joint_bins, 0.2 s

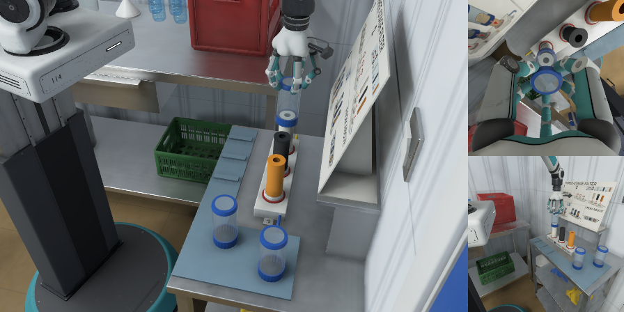R joints -32 41 88 0 52 -165, 570 325 253, 0 0 -100, -95 -30 0, 52, tips 0 -33 147, 33 -11 146, 21 28 146, -20 28 146, -32 -11 146. Torso joints 865. Base. Camera 920 -559 807, -39 66 -65, 86 50 -1

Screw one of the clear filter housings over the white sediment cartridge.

128 140 128 128 116 128 61 128 128 128 128 128 128 128 128 128 128 128 128 127 129 129 128 128 128 128
